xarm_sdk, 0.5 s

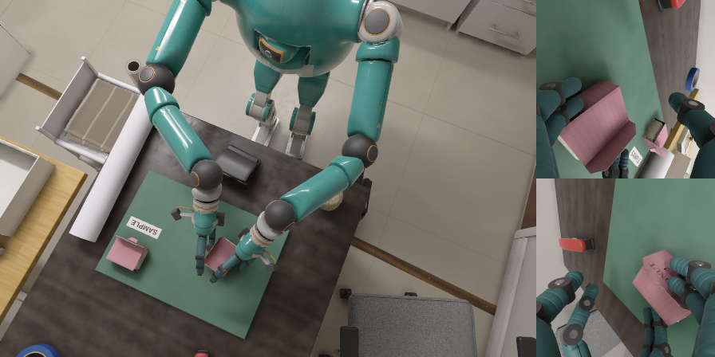R 759 -3 941, 71 14 -69, -66 -20 -72, 88, tips 0 -53 145, 12 52 147, -12 52 147. L 773 68 916, 65 -35 -68, 55 -40 73, 89, tips 0 54 146, 12 -52 146, -12 -52 147. Base. Camera 774 167 1919, -26 -8 -96, -33 94 1
right.set_servo_cartesian([759.5, -3.4, 941.3, -133.7, -3.1, -76.2])
right.set_gripper_position(593)
right.move_thumb(0.0, -53.0, 145.4)
right.move_index(11.5, 52.2, 146.5)
right.move_middle(-11.5, 51.9, 146.5)
left.set_servo_cartesian([772.9, 68.4, 915.8, 132.7, -3.7, 58.0])
left.set_gripper_position(600)
left.move_thumb(0.0, 53.9, 145.6)
left.move_index(11.5, -52.4, 146.4)
left.move_middle(-11.5, -52.2, 146.8)
base.move(0.0, 0.0, 0.0)

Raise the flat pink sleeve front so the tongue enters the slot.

right.set_servo_cartesian([758.6, -11.9, 934.8, -133.7, -3.0, -76.2])
right.set_gripper_position(594)
right.move_thumb(0.0, -53.1, 145.4)
right.move_index(11.5, 52.6, 146.3)
right.move_middle(-11.5, 52.6, 146.5)
left.set_servo_cartesian([772.9, 67.0, 915.8, 132.7, -3.6, 58.0])
left.move_thumb(0.0, 53.7, 145.6)
left.move_index(11.5, -53.3, 147.1)
left.move_middle(-11.5, -52.2, 146.9)
base.move(0.0, -0.1, 0.0)
